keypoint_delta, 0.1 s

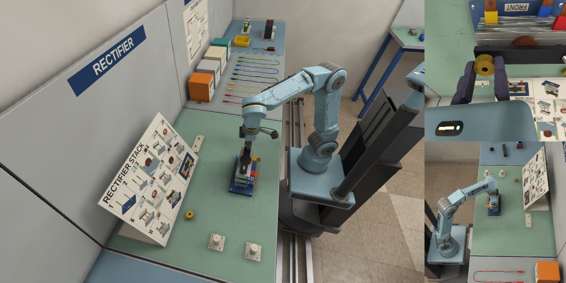R 133 651 590, 0 100 0, -5 0 -100, 29. Base. Camera 1684, -2 73 69, 100 3 0

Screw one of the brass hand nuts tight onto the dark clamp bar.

R494501502507500470493500532 B500500500
